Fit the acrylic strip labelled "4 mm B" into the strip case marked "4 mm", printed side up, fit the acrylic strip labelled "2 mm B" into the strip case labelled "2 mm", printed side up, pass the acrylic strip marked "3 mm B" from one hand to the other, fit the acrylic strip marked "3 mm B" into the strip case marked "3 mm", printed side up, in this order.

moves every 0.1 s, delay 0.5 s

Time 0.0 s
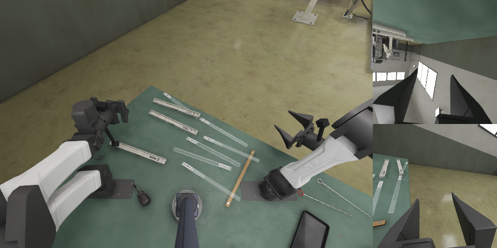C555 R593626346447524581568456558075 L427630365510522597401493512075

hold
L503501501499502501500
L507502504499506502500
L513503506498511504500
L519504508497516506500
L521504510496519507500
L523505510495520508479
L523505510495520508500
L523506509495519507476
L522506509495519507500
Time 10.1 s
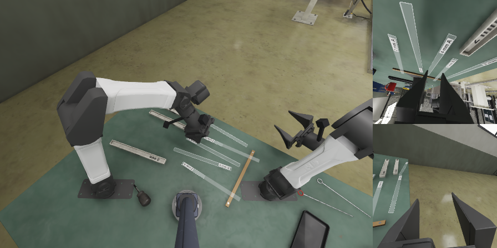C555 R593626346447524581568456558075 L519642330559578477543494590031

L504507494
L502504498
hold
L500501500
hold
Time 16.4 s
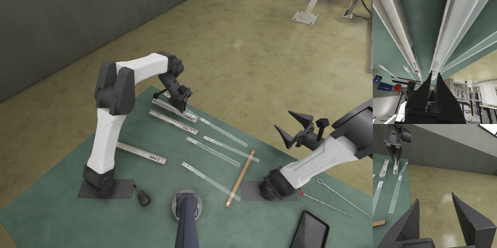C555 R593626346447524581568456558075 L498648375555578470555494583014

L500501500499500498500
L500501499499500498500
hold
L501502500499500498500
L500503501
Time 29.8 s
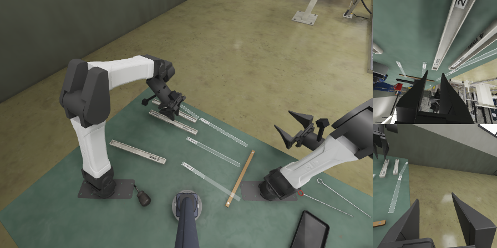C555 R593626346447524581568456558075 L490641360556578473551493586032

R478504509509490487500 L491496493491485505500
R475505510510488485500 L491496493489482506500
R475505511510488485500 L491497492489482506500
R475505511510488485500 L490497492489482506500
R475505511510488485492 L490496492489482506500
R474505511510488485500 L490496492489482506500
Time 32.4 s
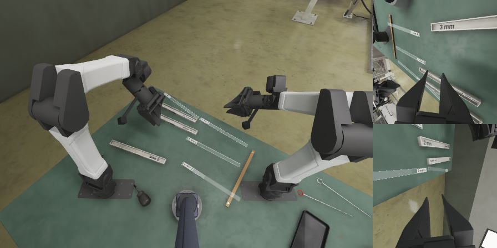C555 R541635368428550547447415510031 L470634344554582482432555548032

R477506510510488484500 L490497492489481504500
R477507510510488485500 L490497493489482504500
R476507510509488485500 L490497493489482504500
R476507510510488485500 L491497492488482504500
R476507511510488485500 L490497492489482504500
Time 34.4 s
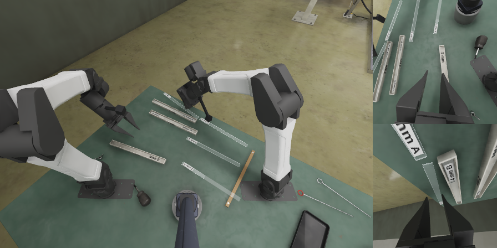C555 R500650386457579544429501430031 L452628330554583485443524422032

R499503500501500500500
R497506499501499501500
R495510499500499502500
R495512499500499502500
R496512499
R499511500
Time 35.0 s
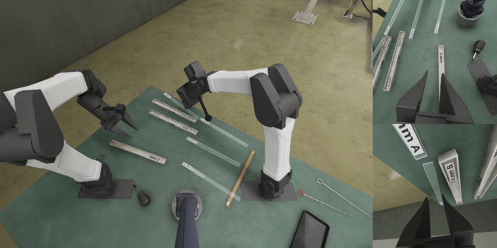C555 R500650386457579544429501430031 L452628329554583485447520417032

hold
hold
R500503500500500500469
hold
hold
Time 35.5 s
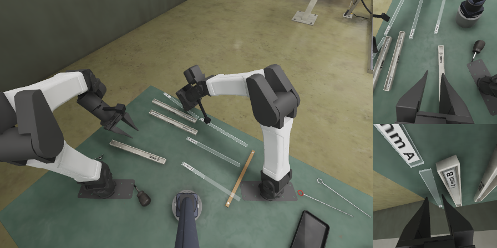C555 R498654386455578544430500429031 L452628329554583485447520417032

R500503500500501500500
hold
hold
R501500499
R501496499
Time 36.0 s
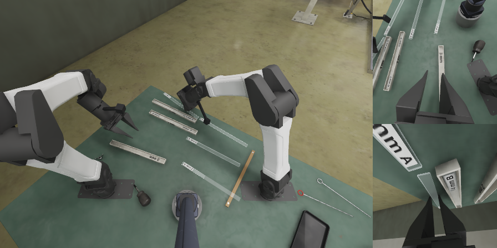C555 R498655386455578544430500429014 L452628329554583485447520417032

R502489499
R502482500
R500479501
R500481500
R501487500
R500492500
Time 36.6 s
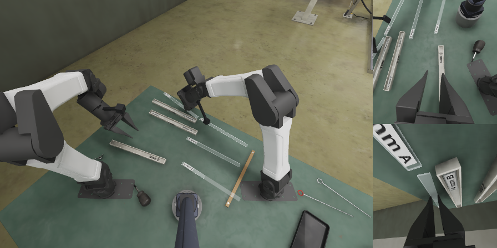C555 R498655386455577545429500429014 L452628329554583485447520417032

hold
hold
R500499501
R498495495501498500500
R493489485501495500500
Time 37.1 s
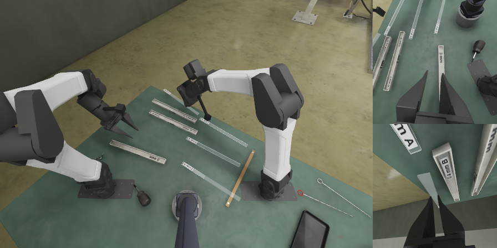C555 R499647386455578544429499429014 L452628329554583485447520417032

R487485471500491500500 L501500504499498500500
R481483457500486500500 L505500511497495500500
R477484446500483500500 L509500521495491501500
R476487442500482501500 L512498530493488501500
R475490440500481501500 L514500533492486501500
R474492440500481500500 L513505531492487501500
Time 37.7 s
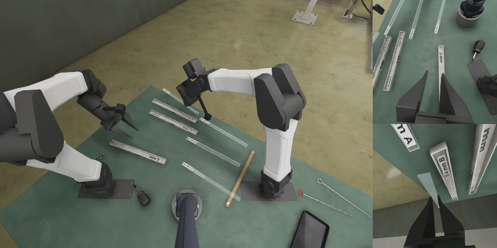C555 R497645384454577544431500427014 L452628329554583485447520417032

R477494445501483500500 L510509524493490501500
R481496454501486500500 L506510515495494501500
R487498468500490500500 L503508507498497500500
hold
L501502501500499500500
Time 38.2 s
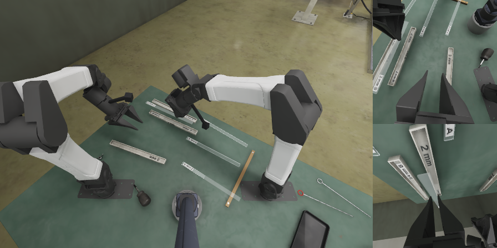C555 R487638360443577530452499412014 L456628339555582486460512409032

hold
hold
R500499499 L501504500
L501509499
L501514499499500499500
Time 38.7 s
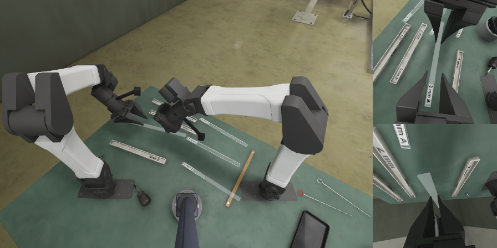C555 R479636341438577518471500404014 L458632346555582487469505405032

L501517499
L501515499
L500511500
L500506500
L500502500
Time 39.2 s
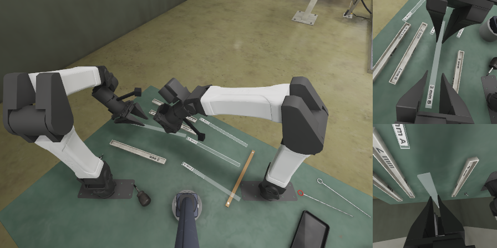C555 R479636341439577518471500404014 L459633346555582487469505405032

hold
L500500500500500500468
hold
hold
hold
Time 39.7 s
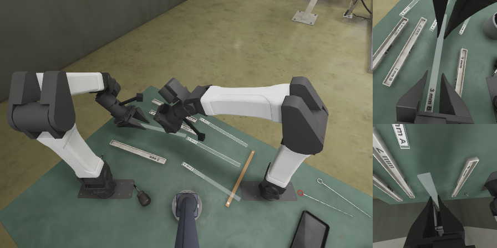C555 R479636341439577518471500404014 L459639346556582486469505405032

hold
hold
R500499500500500500518
hold
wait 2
R500495500
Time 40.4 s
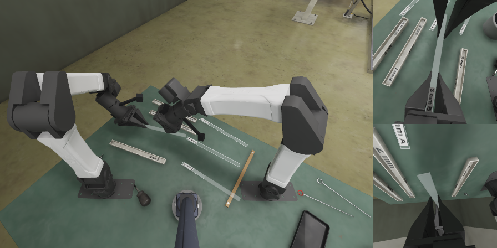C555 R479636341439577518471500404014 L459639346556582486469505405014

R500487499
R503477498 L495502496500501500500
R508468496 L485504490500502501500
R513461492 L473506481500503501500
R518458490 L462508474500504501500
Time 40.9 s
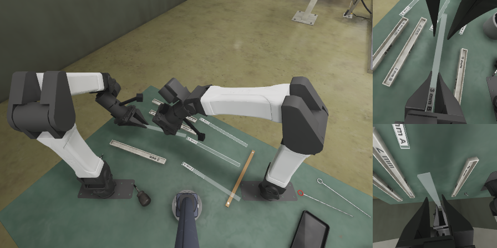C555 R479636341439577518471500404032 L459639346556582486469505405014

R519461489 L458510470500504501500
R517468490 L458511470500504502500
R513478493 L464512474
R507488496 L475513481499503501500
L486512489
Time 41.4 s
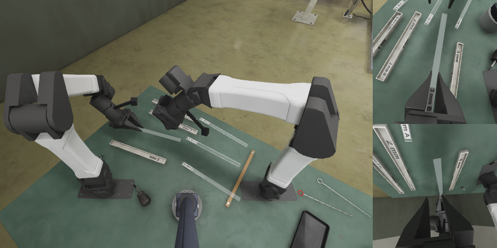C555 R482623339438577518471500404032 L451641341554582485467504406014

L495508495
L499504498
L501503499
L502502499
L502502500
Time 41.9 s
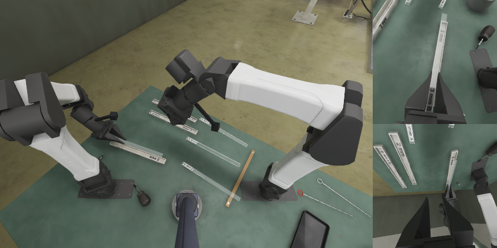C555 R488612336439577518471500404032 L435647330551584481461503408014

L502502500
L502502500
L502502500
hold
hold
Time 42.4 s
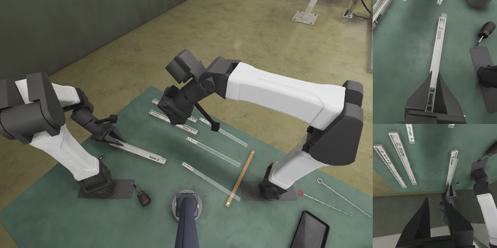C555 R488612336439577518471500404032 L435649329551584481461503408014

L501500500
hold
L501500500500499499500
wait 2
L501500501500500500500
hold
L500500501501500501500
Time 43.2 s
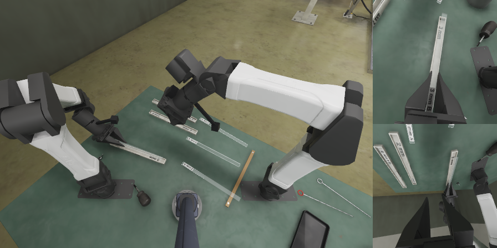C555 R488612336439577518471500404032 L435650329551584481461503408014

L500501500501499502500
L500501500501499503500
hold
L499500500501500502500
L499500500501500502500
L500500500501500503500
L500501500501500503500
L500502500501500502500
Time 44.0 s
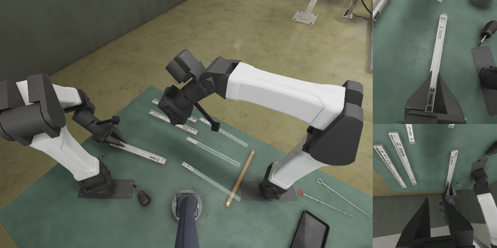C555 R488612336439577518471500404032 L435650329549585482462503408014

L501504500
L503506499501499501500
L504506499
L505506499
L504505499500500499500
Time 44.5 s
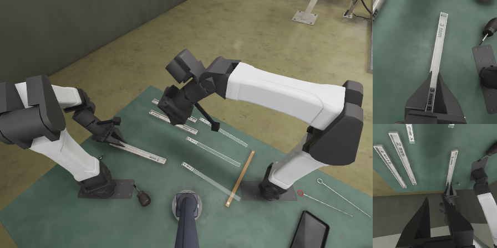C555 R488612336439577518471500404032 L435650329546587484461503408014

L503503499
hold
hold
L501500500500500500517
hold
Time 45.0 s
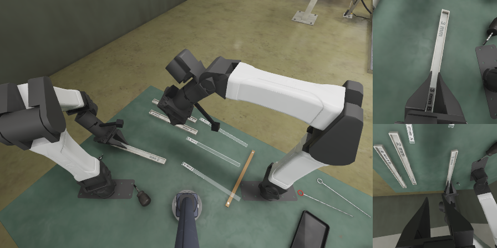C555 R488612336439577518471500404032 L437653328545588485462504408014

hold
hold
L500498501
L498491501
L496481501
L490466503
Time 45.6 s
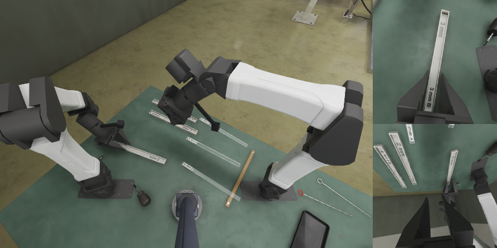C555 R488612336439577518471500404032 L437653328546588484461504408031

L484455506
L483455506
L486463504
L491477502
L496489500
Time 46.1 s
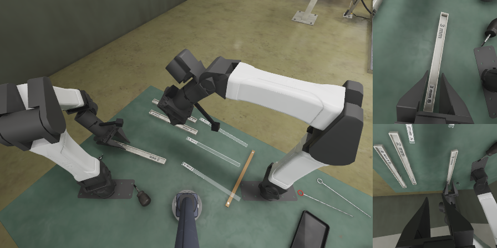C555 R488612336439577518471500404032 L436650328546588485462504408031

hold
hold
hold
hold
hold
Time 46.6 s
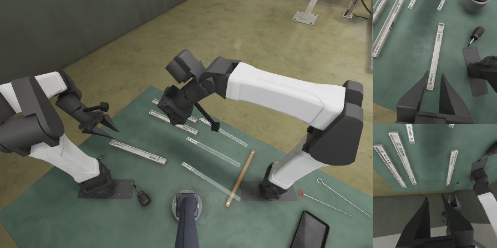C555 R488612336439577518471500404032 L430633331546588485462504408031

hold
hold
hold
hold
hold
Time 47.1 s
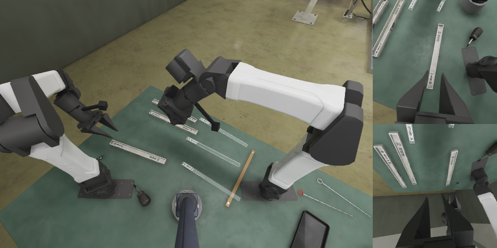C555 R488612336439577518471500404032 L430632331546588485462504408031

hold
hold
hold
hold
hold
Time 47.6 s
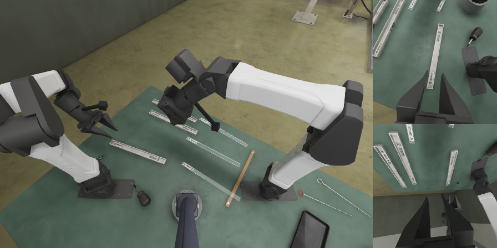C555 R488612336439577518471500404032 L430632331546588485462504408031

done
